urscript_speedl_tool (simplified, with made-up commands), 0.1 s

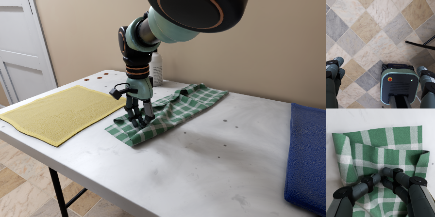R -70 321 517, -2 100 3, -70 -3 71, 2, tips 0 -9 144, 12 11 146, -12 10 146. L -825 319 530, 0 100 0, 97 0 25, 126, tips 0 75 145, 12 -74 147, -12 -74 147. Camera 1078, -1 47 88, 100 2 0

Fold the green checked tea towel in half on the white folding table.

right: speedl(in_tool([0.065, -0.054, -0.002, 0.13, 0.04, -0.15]), a=5)
right: rq_move(245)
right: set_thumb([0.000, 0.000, 0.000])
right: set_index([0.000, 0.000, 0.000])
right: set_middle([0.000, 0.000, 0.000])
left: speedl(in_tool([0.000, 0.000, 0.000, 0.00, 0.00, 0.00]), a=5)
left: rq_move(0)
left: set_thumb([0.000, 0.000, 0.000])
left: set_index([0.000, 0.000, 0.000])
left: set_middle([0.000, 0.000, 0.000])
